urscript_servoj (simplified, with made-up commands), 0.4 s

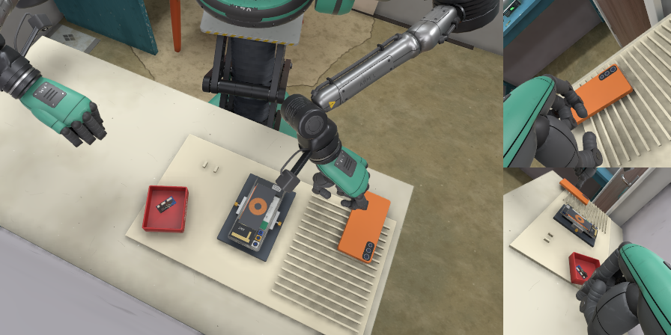R joints 88 64 -57 95 119 -74 -44, 536 -207 129, 5 20 -98, 27 94 20, 0, tips 21 44 80, 18 47 124, 6 44 74, -10 40 67, -23 39 60. L joints 138 39 -126 99 84 -96 127, 565 259 71, 3 0 -100, -26 -97 0, 10, tips 17 -30 106, 18 -65 108, 6 -43 74, -10 -40 66, -21 -39 59. Torso joints 164. Base. Camera 836 132 720, -43 -6 -90, -18 98 2
right: servoj([1.5420, 1.1096, -0.9958, 1.6628, 2.0708, -1.2965, -0.7653])
right: rq_move(255)
right: set_thumb([0.021, 0.044, 0.080])
right: set_index([0.018, 0.047, 0.124])
right: set_middle([0.006, 0.044, 0.074])
right: set_ring([-0.010, 0.040, 0.067])
right: set_little([-0.023, 0.039, 0.060])
left: servoj([2.4089, 0.6762, -2.1927, 1.7283, 1.4603, -1.6692, 2.2116])
left: rq_move(229)
left: set_thumb([0.017, -0.030, 0.106])
left: set_index([0.018, -0.065, 0.108])
left: set_middle([0.006, -0.043, 0.074])
left: set_ring([-0.010, -0.040, 0.066])
left: set_little([-0.021, -0.039, 0.059])
set_torso([0.164])
set_base([0.000, 0.000, 0.0000])

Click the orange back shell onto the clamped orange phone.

right: servoj([1.5411, 1.1092, -0.9965, 1.6615, 2.0703, -1.2965, -0.7668])
right: set_thumb([0.021, 0.044, 0.081])
right: set_index([0.017, 0.048, 0.125])
right: set_little([-0.022, 0.039, 0.060])
left: servoj([2.4666, 0.8446, -2.2619, 1.7389, 1.4013, -1.6894, 2.0196])
left: set_thumb([0.017, -0.029, 0.106])
left: set_middle([0.006, -0.043, 0.075])
